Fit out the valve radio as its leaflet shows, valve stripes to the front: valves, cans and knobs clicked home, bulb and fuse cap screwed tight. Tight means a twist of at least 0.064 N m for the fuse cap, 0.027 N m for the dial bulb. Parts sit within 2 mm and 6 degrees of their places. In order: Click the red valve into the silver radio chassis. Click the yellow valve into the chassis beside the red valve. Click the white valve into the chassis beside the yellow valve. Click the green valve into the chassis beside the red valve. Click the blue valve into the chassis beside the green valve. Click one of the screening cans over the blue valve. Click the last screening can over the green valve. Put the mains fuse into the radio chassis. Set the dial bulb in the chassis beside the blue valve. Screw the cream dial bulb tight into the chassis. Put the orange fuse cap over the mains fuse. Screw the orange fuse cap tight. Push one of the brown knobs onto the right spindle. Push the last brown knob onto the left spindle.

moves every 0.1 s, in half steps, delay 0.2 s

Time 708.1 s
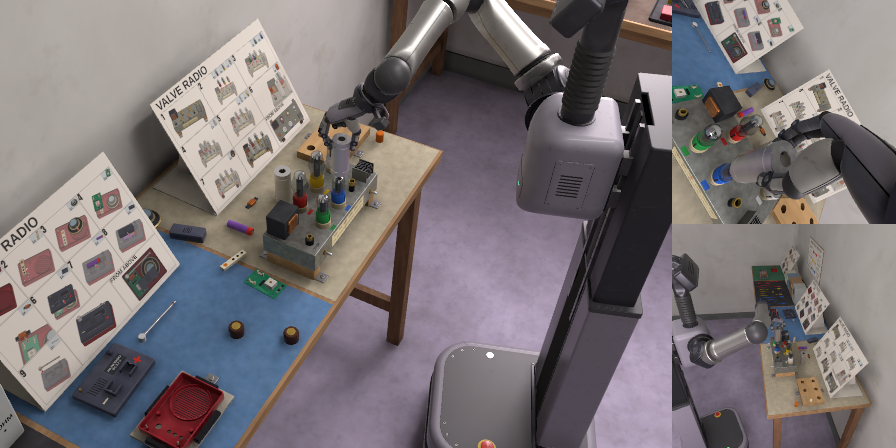C545 R506760564500600500403500522031t513514605i520557605m506558605r492536547e572702621

hold
R500502498
R500526500
R500552502
R500570502
R500576500
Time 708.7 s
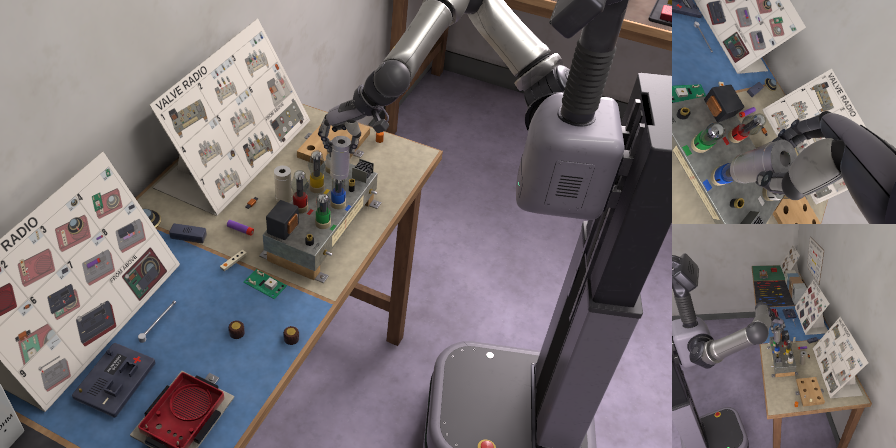C545 R505762564500600499402500522031t514514604i520558606m506558605r492536547e571703621

R500566498
R502558498
R502548498
R502542498
R502538498
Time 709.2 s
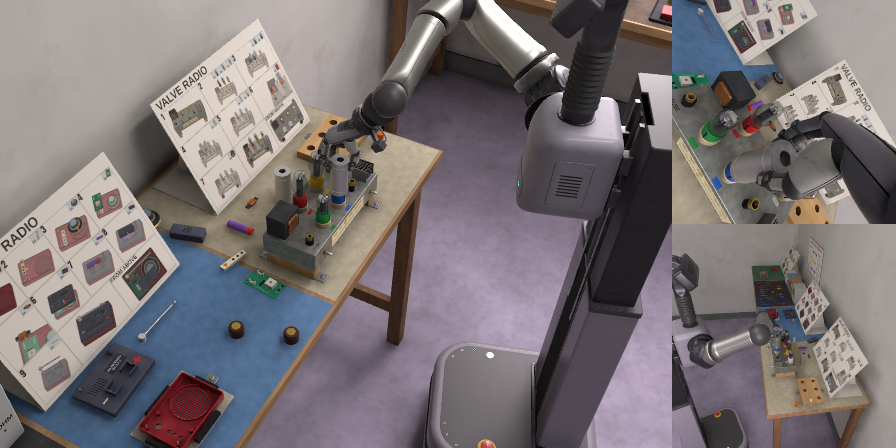C545 R505775565500600499402500522031t514514604i520558606m506558605r492536547e567707620

R502534498
R502530498
R500524498
R500520498
R500518498
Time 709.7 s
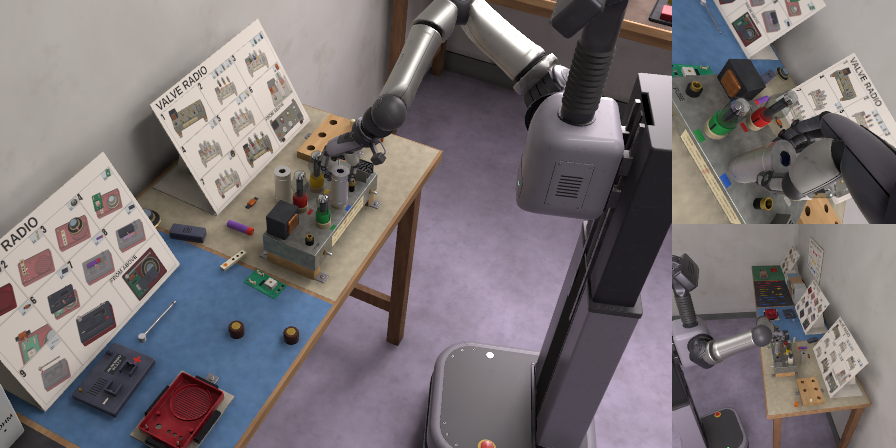C545 R505783565500600499402500522031t514514604i520558606m506558605r492536547e565709620

R502520498
R502522498
R502522498
R502524500
R504524500
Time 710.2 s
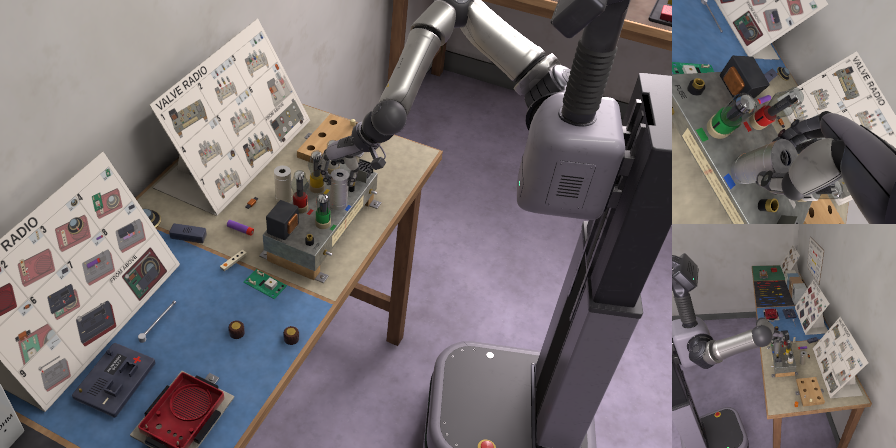C545 R505784564499600499402499522031t514514604i520557605m506558605r492536547e565710619

R506524499
R504526498
hold
hold
hold
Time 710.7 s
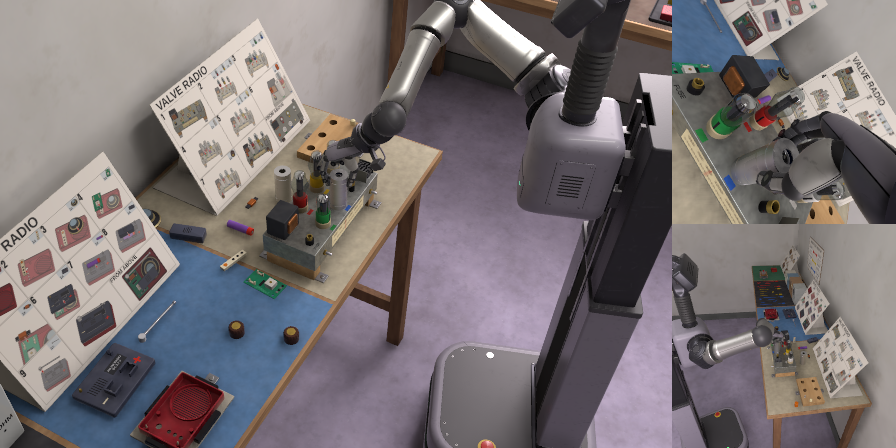C545 R505785565498600499402498522031t514515604i520558605m506558605r492536547e564710619

R500498498t501517497i499491498m499492498
R504494498t500501500i500500501m500499500
Rt500498500i500501500m500501500
R506492499t500498500i500502500m501502500
R506474499t500497500i500503500m500503500
R504452498502498500500t500494500i499509499m500507500r500499502
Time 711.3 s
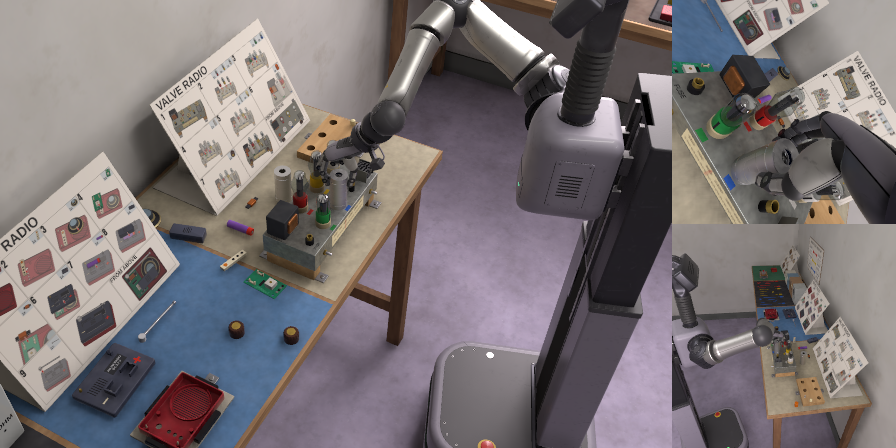C545 R505785565500600499402500522035t514512604i521560606m505560605r492536547e565710619

R498430502502490500500t499490500i499517499m500515500r500499504
R491418507500478500500t499493500i499514499r500499504
R478422519500466500500i500507500m500507500r500499505e536490535
R462432532500456500500i500500499r500499504e533506540
R449450542500452500500i500498500r500499504e523520539
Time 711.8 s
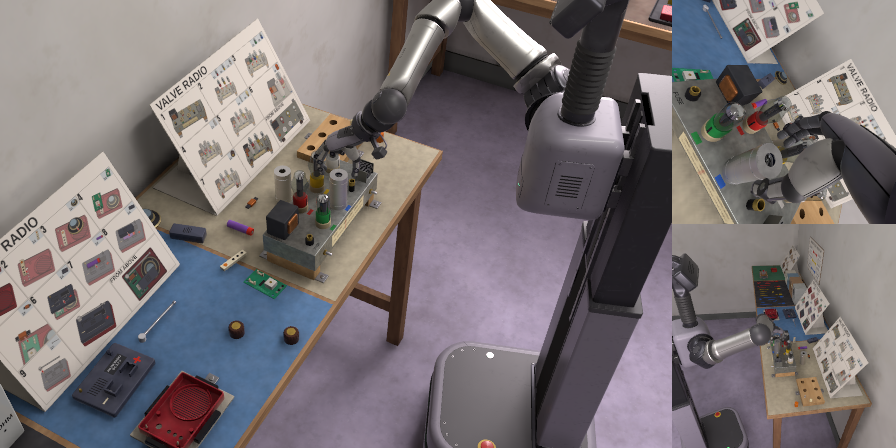C545 R505776565500600500402500518058t513504604i520575605m506574605r492535550e568706620

R438466549500450500500i500499500
R433480552500448502500
R431488556500448502500t500501500
R431494558500448502500
R431496558500448502500
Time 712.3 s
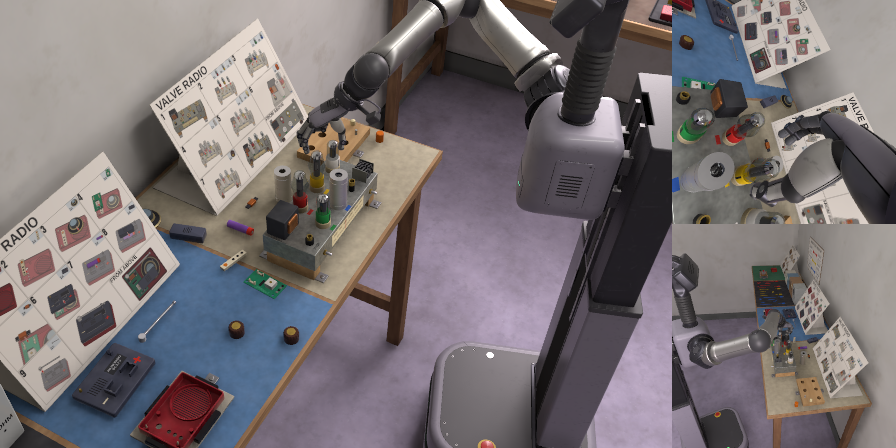C545 R496767573501600500401501488060t513503604i520575605m506576605r492534555e572709627

R431502558500448502500
R431510556500448502500
R435526551502448502500
R444542546502448502500
R457560535502448502500
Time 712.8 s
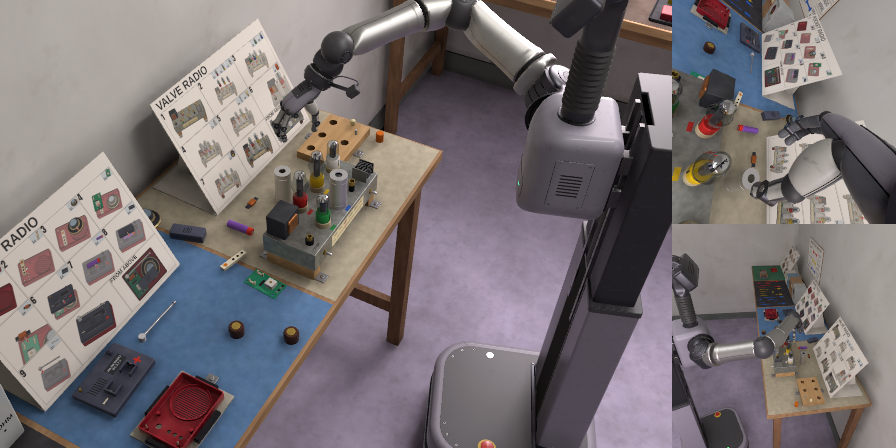C545 R482766584501600499411500455059t513503604i520575605m506576605r492534555e569718628

R471574525500448502500
R482582512500448502500
R491586505500448502500
R498586500502450502500
R500582498502456502500
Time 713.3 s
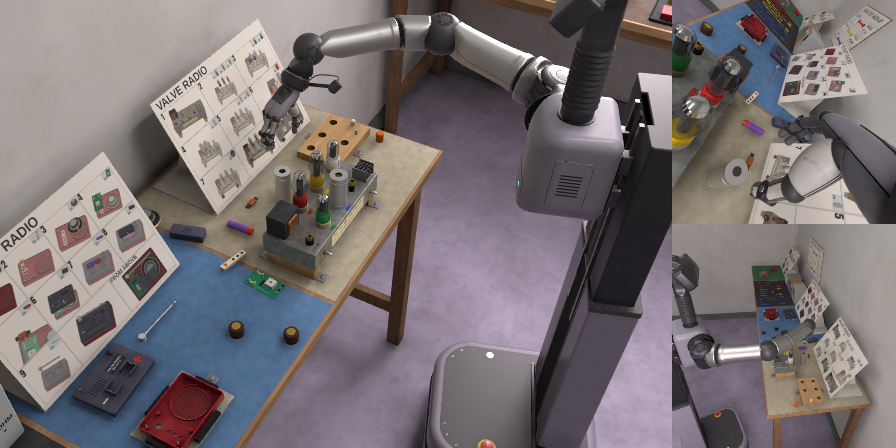C545 R473778591501600500431500428059t513503604i520575605m506576605r492534555e560731623

R502568498500468500500
R502552498500482500500
R502530498
hold
R502504498
